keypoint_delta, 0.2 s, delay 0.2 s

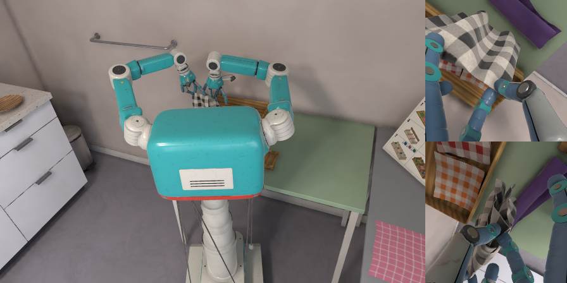R -62 847 1428, -7 97 22, -68 12 -73, 0, tips 0 -2 122, 75 0 122, 0 8 123, -75 0 122. L -173 844 1472, 23 97 8, -56 20 -81, 0, tips 0 6 123, 75 0 122, 0 -6 123, -76 0 122. Base. Camera 1095, -6 62 78, 100 9 0

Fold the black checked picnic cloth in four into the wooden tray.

R500500500t500521484i501500500m500468475r500500500 L500500500t500478484i500500500m500531474r500500500 B497500500
